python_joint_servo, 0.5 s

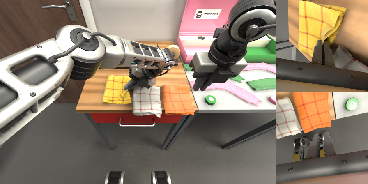R joints 122 52 -122 126 -83 72 67, 370 -198 952, 9 0 -100, 1 -100 0, 11. L joints 85 -17 -126 46 -88 101 63, 474 47 825, -1 68 -73, 1 -73 -68, 3. Torso joints 385. Base. Head 0 52. Camera 115 0 1251, 62 0 -79, 0 -100 0
right.servo_j([2.131, 0.907, -2.134, 2.196, -1.442, 1.259, 1.177])
right.gripper.move(0.011)
left.servo_j([1.488, -0.305, -2.204, 0.796, -1.531, 1.756, 1.097])
left.gripper.move(0.003)
torso.move(0.385)
base.move(0.000, 0.000, 0.000)
head.move(0.000, 0.908)

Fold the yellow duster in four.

left.servo_j([1.505, -0.278, -2.193, 0.839, -1.528, 1.738, 1.107])
left.gripper.move(0.000)
